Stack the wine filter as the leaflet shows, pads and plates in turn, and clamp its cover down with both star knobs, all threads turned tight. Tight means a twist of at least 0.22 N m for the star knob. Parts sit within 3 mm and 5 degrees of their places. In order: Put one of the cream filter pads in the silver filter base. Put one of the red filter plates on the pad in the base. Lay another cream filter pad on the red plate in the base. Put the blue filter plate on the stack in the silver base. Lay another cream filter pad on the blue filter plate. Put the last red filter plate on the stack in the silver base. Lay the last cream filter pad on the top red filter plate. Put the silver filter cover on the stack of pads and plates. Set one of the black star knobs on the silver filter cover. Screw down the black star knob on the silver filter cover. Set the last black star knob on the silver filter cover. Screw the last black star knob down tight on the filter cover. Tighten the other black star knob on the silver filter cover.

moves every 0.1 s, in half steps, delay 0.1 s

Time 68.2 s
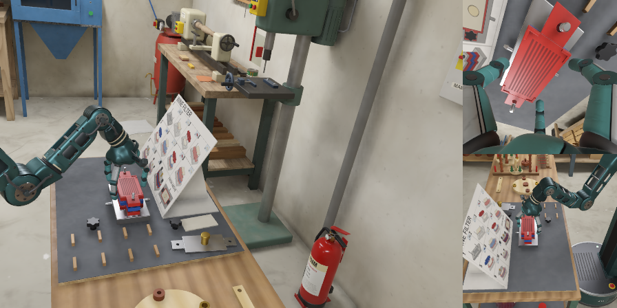C526 R437667506500600500409501460108t500436652i553531652m446531652e383645458

R500464500
hold
hold
R500500500
Ri498499500m502499500
R508484497t500506500i493496500m506496500
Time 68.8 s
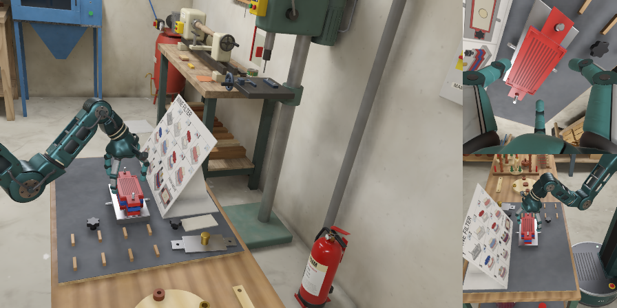C526 R437662506501600500409501460107t500438652i553531652m446531652e385644460

R520464491498504501500t500511500i490494500m511494500
R548448479498510501500t500510500i495497500m505497500
R578446465497514502500t500506500i495497500m505497500
R602456454497518502500t500495500m503498500
R613470449497520502500t500499500i499500500m501500500
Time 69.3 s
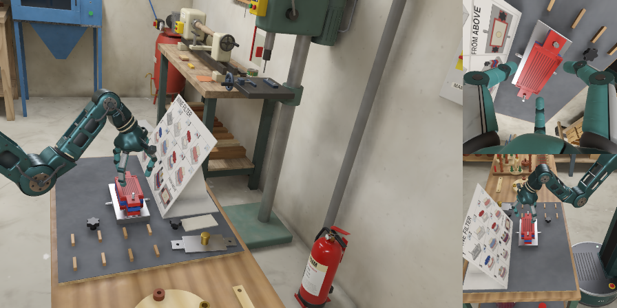C526 R446653502500600499406499465087t500449652i545526652m454526652e393638463

R617482448497522502500t500503500i497498500m503498500
R617488448498522501500t500511499i491495499m509495499
R618492450498522501500t500501500i500500501m501500500
R620496449500520500500t500500501i502501500m499501500
R620498449501520497500t500497501i504502501m496502501
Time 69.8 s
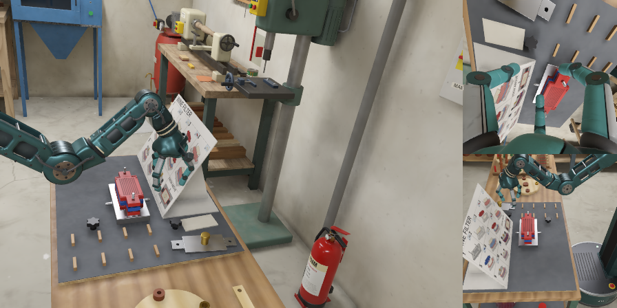C526 R475648489496600497402496483074t500453652i539522652m461522652e412625460

R618498450501520497500i502501500
R611498453502518496500
R599498453503516493500
R578498461503512493500
R556498471503508493500
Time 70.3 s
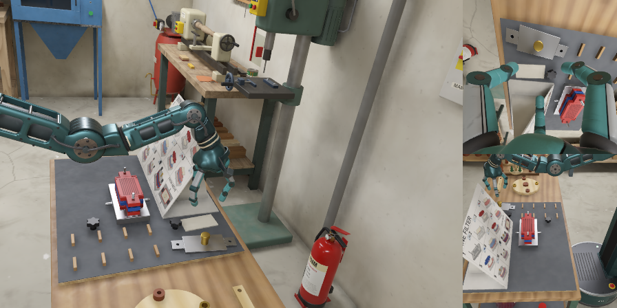C526 R504648476496600499400496499082t500451653i543525653m457525653e428604454

R533498484503504493500
hold
hold
hold
hold
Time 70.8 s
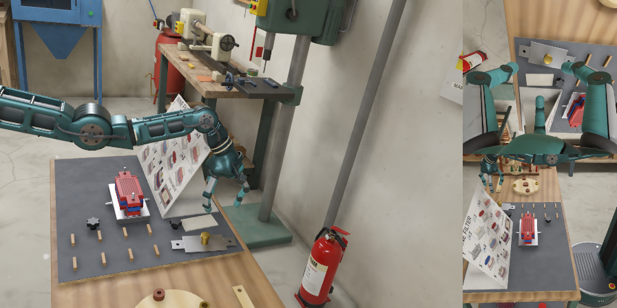C526 R512647472500600500400500503082t500451653i543525653m457525653e432595452

hold
R500502500
R500512500e501508502
R500528500e500524500
R500544500e500538500
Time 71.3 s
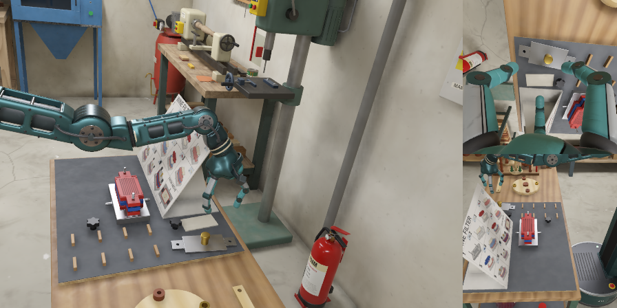C526 R512649472500600500400500503082t500451653i543525653m457525653e432596452

R500550500e500542500
R500544500e500538500
R500536500e501534502
R500532500e501534502
R500534500e501536502
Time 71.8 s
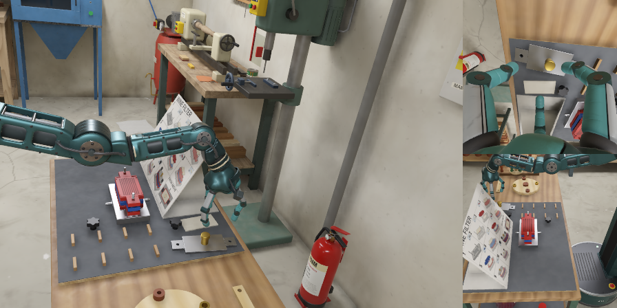C526 R512660472500600500400500503082t500451653i543525653m457525653e432606452

R500534500e501538502
R500532500e501538502
R500522500e501532502
Re501516502
hold
